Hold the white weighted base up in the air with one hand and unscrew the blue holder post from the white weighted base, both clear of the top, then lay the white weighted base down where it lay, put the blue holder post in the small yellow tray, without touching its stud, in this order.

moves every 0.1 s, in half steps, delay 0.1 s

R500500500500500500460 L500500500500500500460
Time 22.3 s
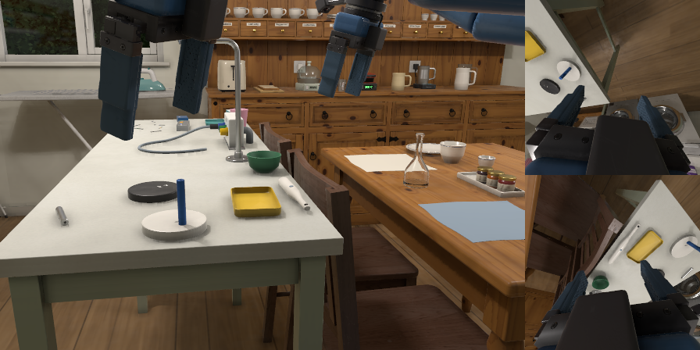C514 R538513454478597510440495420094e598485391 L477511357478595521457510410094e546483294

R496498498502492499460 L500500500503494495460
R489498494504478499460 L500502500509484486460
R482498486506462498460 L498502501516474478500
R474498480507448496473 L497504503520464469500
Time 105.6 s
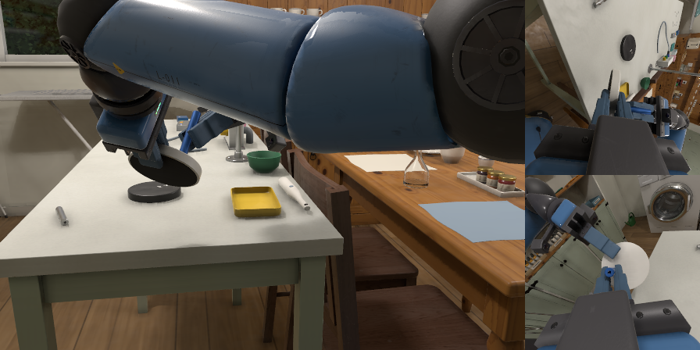C514 R478525404450532420424528558010e572491403 L468528396498565576523426563015e532495302

R503494503513462533500
R504494502507478520500
hold
hold
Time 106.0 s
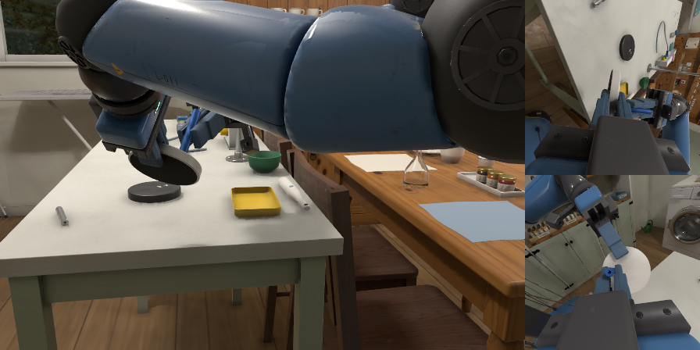C514 R478524404463530412409507540010e559477412 L468528396498564577523426563015e532495302

R504498502500504497512
R503498500498510491500
R503500500491524478500
R503502497488538465500
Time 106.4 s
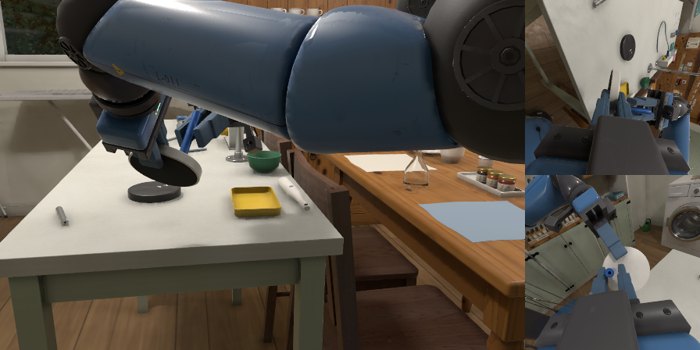C514 R478524404461530413410510543020e561480411 L468528396498565576523426563015e532495302

R505500496486550457500
R505498493482560449500
R505498493479566446500
R503498495480568443500
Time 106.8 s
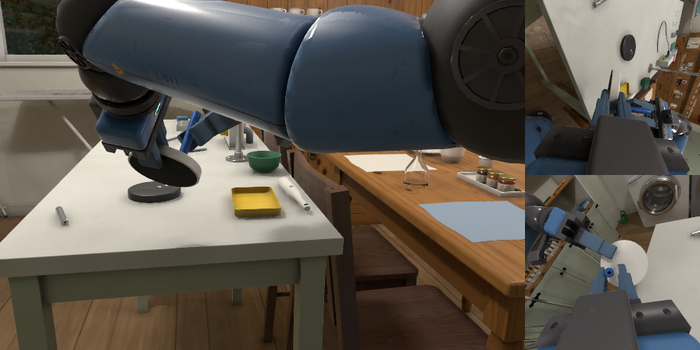C514 R478525404440539430446545571022e576495400 L468528396498565576523426563015e532495302

R500498494478568442500
R499498496478568442500
R500498497478568439500
R502498499478570439500
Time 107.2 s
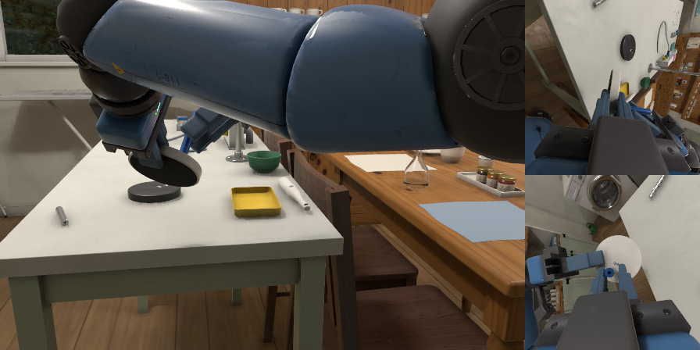C514 R478525403432559456511567573022e585502389 L468528396498565576523426563015e532495302

R500496497478572439500
R500496497477574438500
R500498497476576433500
R499498498476578430500
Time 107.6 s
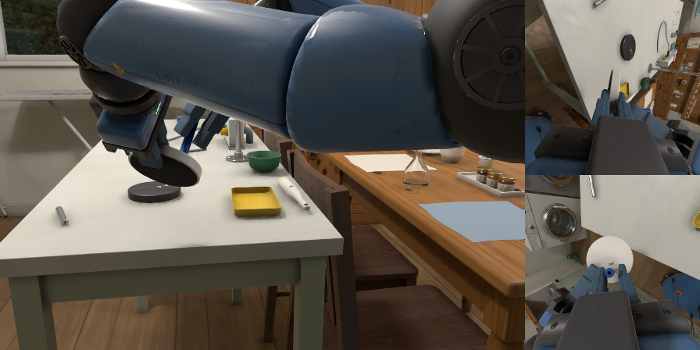C514 R478524403449583478574556537022e580500386 L468528396498565576523426563015e532495302

R499496498476580430500
R500496500479574436500
R502496499482562446500
R503496497487544461500
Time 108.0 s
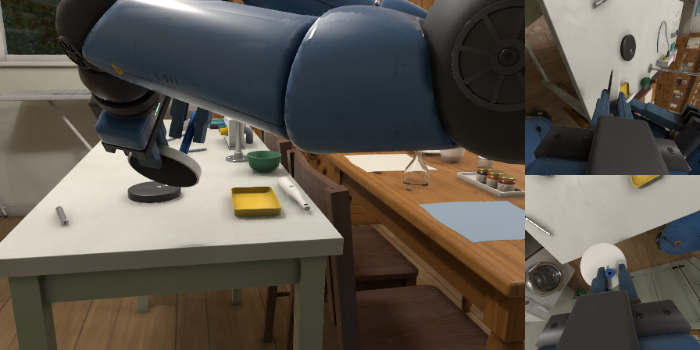C514 R477524403480596482597518486022e562490389 L468528396498565576523426563015e532495302

R504496499494520481500
hold
hold
R502498499
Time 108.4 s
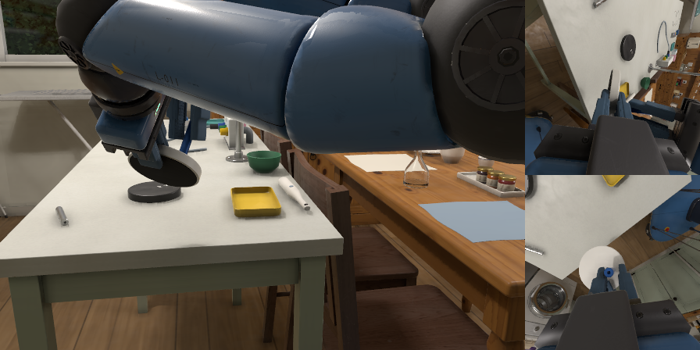C514 R477524403494598479594499466022e555484391 L468528396498565576523426563015e532495302

R502498499500498503477
R502498499502496506500
R502498499506484516500
R502498499509464532500
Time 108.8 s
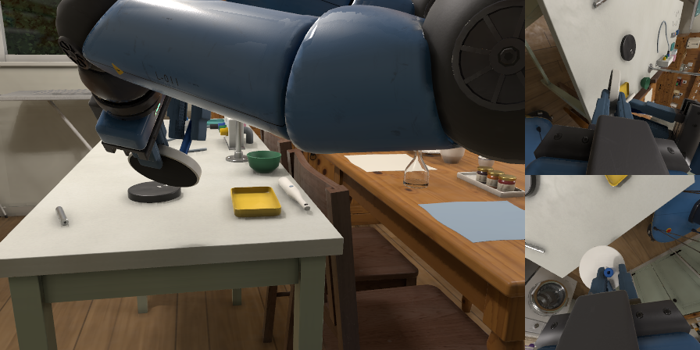C514 R477524403491598480595503469022e556485390 L468528396498565576523426563015e532495302

R504500499515446548500
R506500500520432559500
R506500500523424565500
R504500499525422568500
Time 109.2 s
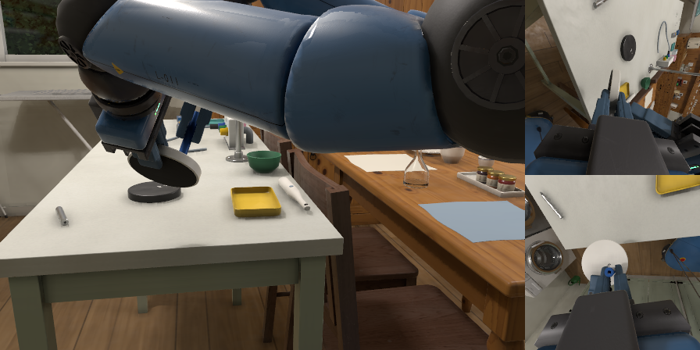C514 R477524403462591482590540514011e569494387 L468528396498565576523426564015e532495302

R503500500525422568500
R503500500523424565500
R501500502523428562500
R500500500522430561500
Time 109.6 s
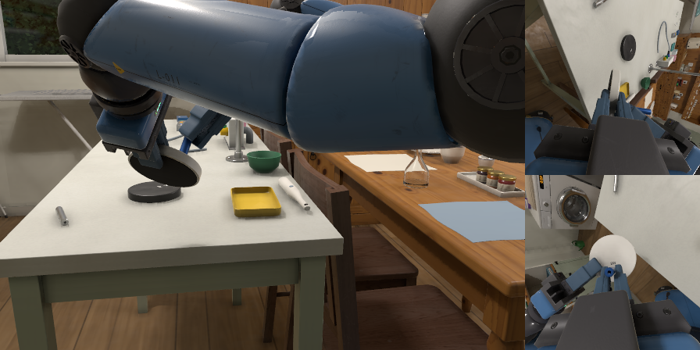C514 R478524403436568465537568563011e584502386 L468528396498565576523426564015e532495302

R503500500523432560500
R501500502523432560500
R500500500523432560500
R500498500522436558500
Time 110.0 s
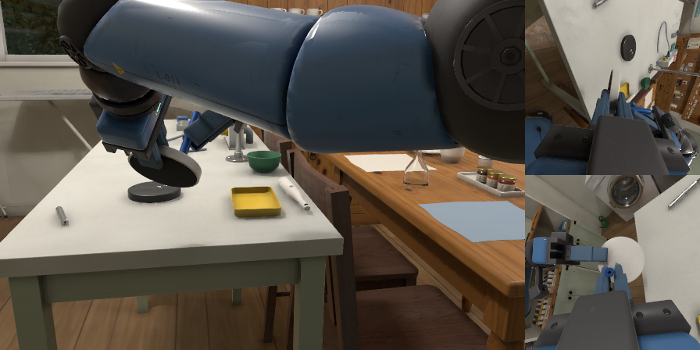C514 R478525404435545439469557576011e583500392 L468528396497565576523426564015e532495302

R501498502519438555500
R501496502519442552500
R501496502517450544500
R501496502515458538500
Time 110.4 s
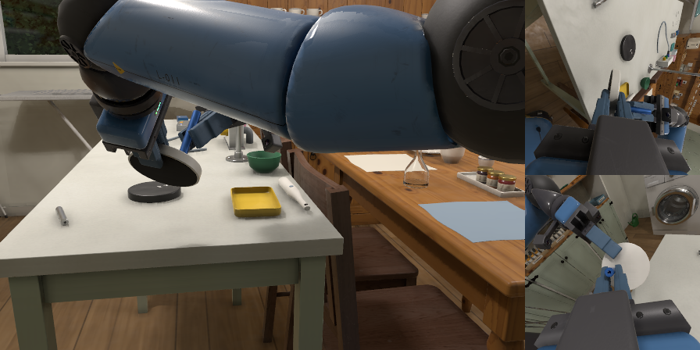C514 R478525404450532420424528559011e570490404 L468528396498565576523426564015e532495302

R503494503509468529500
R504494502505484514500
hold
hold
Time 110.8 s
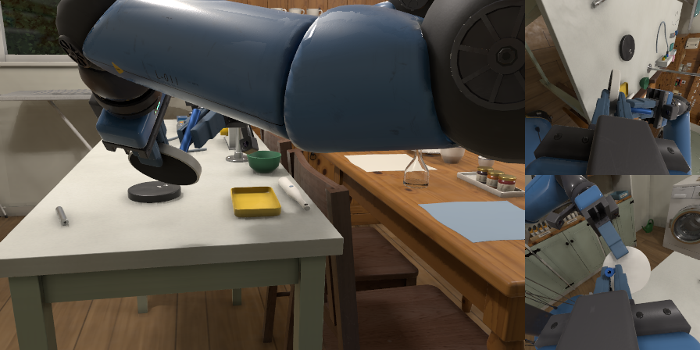C514 R478524404464530412408507540011e559477412 L468528396498564576523426563015e532495302

hold
R503498500499504498512
R501498502496510493500
R503500500493524480500
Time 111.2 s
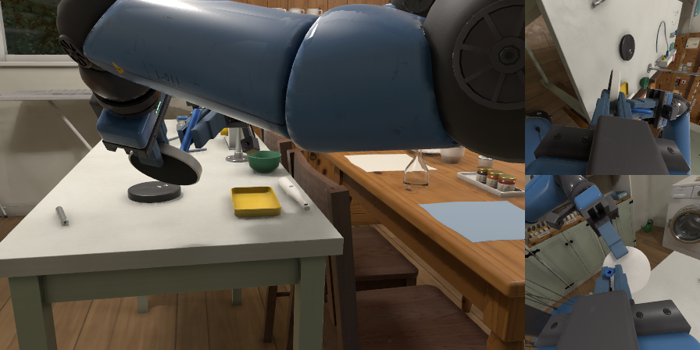C514 R478524404463530412409508541011e559478412 L468528396498564576523426563015e532495302

R504498499488538468500
R505498496484550458500
R505500493482560449500
R503500492480566443500
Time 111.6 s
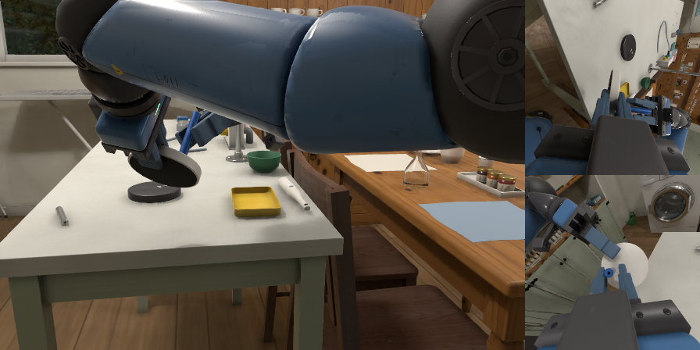C514 R478525404446535424432535565023e571491403 L468528396498565576523426564015e532495302

R502498493478568442500
R502498496478570442500
R502498499478570439500
R500496497478568439500
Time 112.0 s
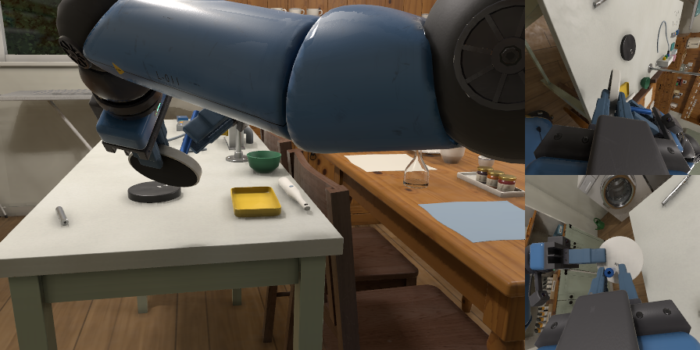C514 R478525403432553450494564577023e584501391 L468528396498565576523426563015e532495302

R500496497478570442500
R502498496480568443500
R502498499482558449500
R502498499487544461500
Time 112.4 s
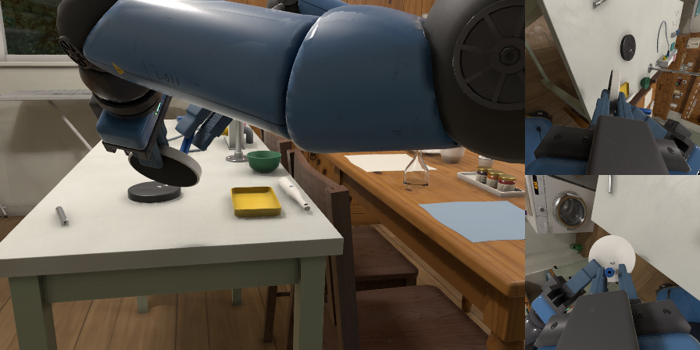C514 R478524403441576473557563553023e583502386 L468528396498565576523426563015e532495302

R502498499493524480500
R502498499
hold
hold
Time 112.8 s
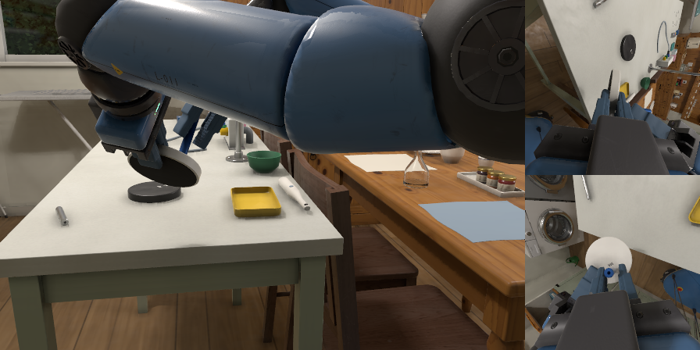C514 R478524403448582478572557540023e579500386 L468528396498565576523426563015e532495302

R503498497500496503477
R502498499502490509500
R503498500507474523500
R503498500512458538500
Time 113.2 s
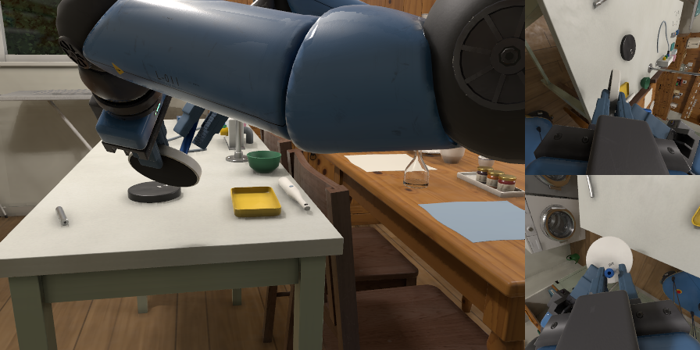C514 R477524403445580475567560545020e580500386 L468528396498565576523426563015e532495302

R503500500517444549500
R503500500520434557500
R503500500522432561500
R503500500522432561500
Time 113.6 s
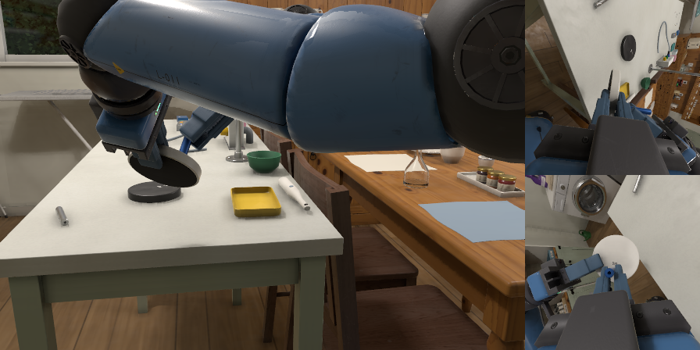C514 R478525403433560457514568572011e585502388 L468528396498565576523426564015e532495302

R500500500523432560500
R500500500523432560500
R501498502522434558500
R501498502519438555500
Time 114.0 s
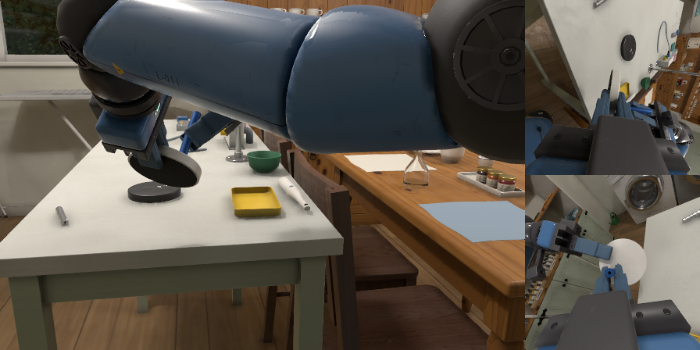C514 R478525404439539431448547571011e580498396 L468528396498565576523426564015e532495302

R500496503518442551500
R501496504516452542500
R503496503515462535500
R503498500510476520500
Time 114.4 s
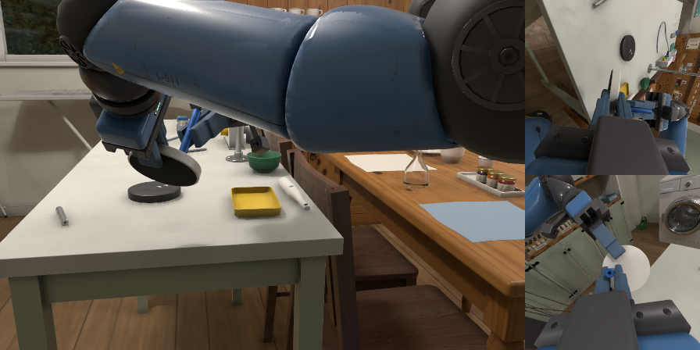C514 R477524405459530414413514546011e564483409 L468528396498565576523426563015e532495302

R503498497504490507500
hold
hold
R505486509
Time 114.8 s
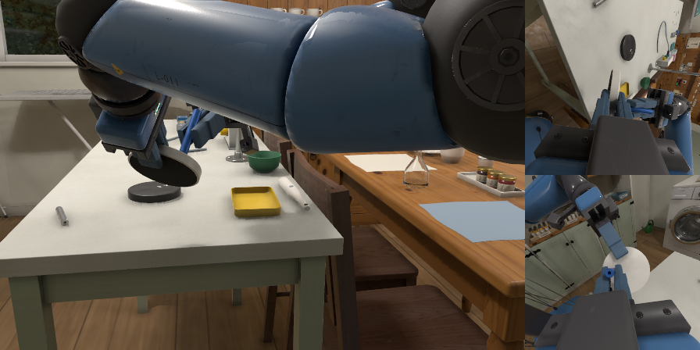C514 R478524405464530412409507540011e558476412 L468528396498565576523426563015e532495302

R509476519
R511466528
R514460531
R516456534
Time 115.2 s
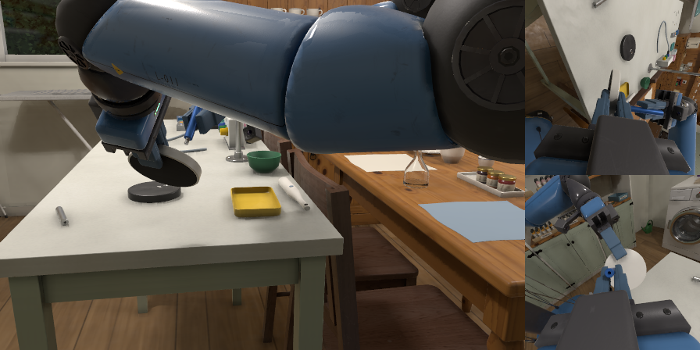C514 R479520408464530412409507540011e560477413 L468528396498565576523426563015e532495302

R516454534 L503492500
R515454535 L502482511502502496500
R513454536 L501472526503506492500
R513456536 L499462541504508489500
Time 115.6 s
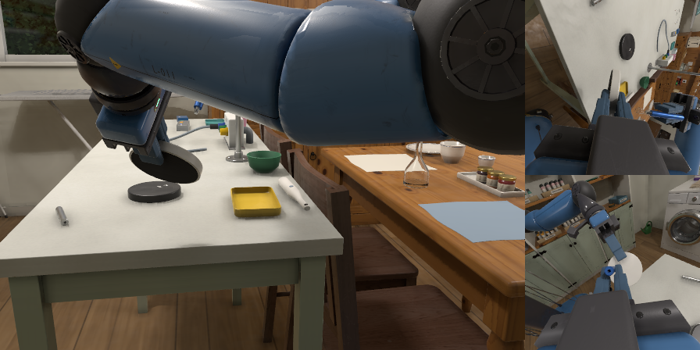C514 R482509417464530412409507540011e562477417 L468526398500565576522426563015e531494303

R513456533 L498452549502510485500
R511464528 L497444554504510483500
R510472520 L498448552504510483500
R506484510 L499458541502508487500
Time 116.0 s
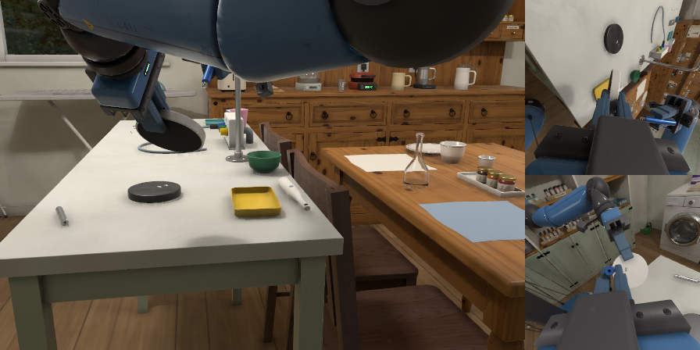C514 R484501424464530412409508540011e563474420 L467517409514564576518423561015e522485312

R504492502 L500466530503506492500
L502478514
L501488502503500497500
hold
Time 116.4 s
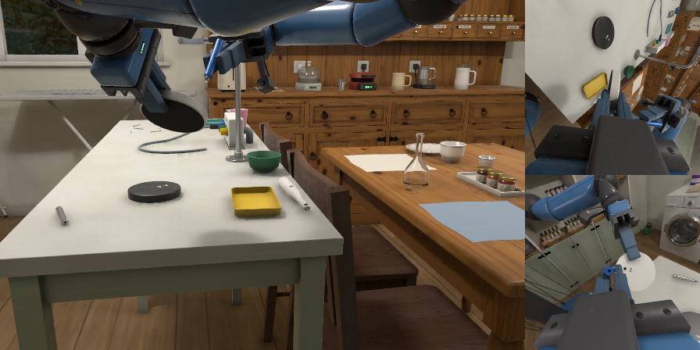C514 R485500426464530412409507540011e563473422 L467513415520563575516422560015e516476318

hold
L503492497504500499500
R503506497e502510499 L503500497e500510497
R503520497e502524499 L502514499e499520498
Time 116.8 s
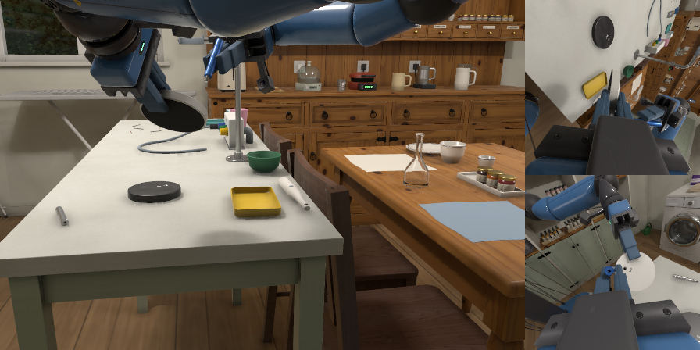C514 R485500425464530412409507540011e563473421 L467513415520562576516422560015e516476318

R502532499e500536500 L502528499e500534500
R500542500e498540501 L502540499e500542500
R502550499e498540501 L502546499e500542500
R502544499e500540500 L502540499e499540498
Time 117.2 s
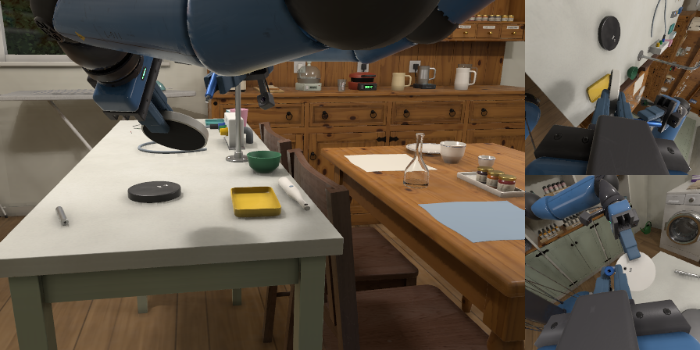C514 R485509425464530412409507540011e563480421 L467522415520562576516422560015e516483318

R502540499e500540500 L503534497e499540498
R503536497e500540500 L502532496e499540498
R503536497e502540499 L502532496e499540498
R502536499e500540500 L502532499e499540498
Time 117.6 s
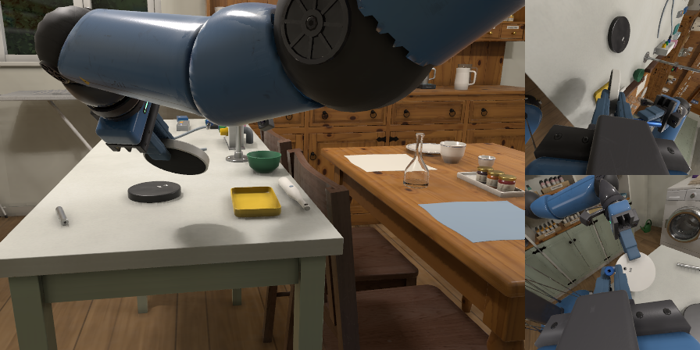C514 R485519425464530412409507540011e563488422 L467531415520562576516422560015e516491318

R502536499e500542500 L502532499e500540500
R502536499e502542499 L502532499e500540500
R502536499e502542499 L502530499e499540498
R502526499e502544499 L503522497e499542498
